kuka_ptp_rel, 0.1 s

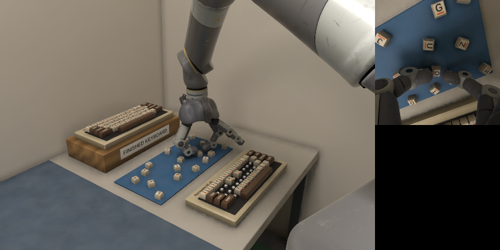R joints -6 56 -23 82 7 54 62, 687 -117 18, -1 -6 -100, -16 -99 6, 15, tips 0 -20 158, 30 125 157, 0 18 160, -30 125 156. Torso joints 812. Camera -16 405 497, 76 -51 -41, -56 -83 0

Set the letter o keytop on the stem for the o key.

GRIP(8.6)
SET_thumb({thumb_x 0.0, thumb_y 4.5, thumb_z 0.0})
SET_middle({middle_x 0.0, middle_y -4.4, middle_z 0.1})
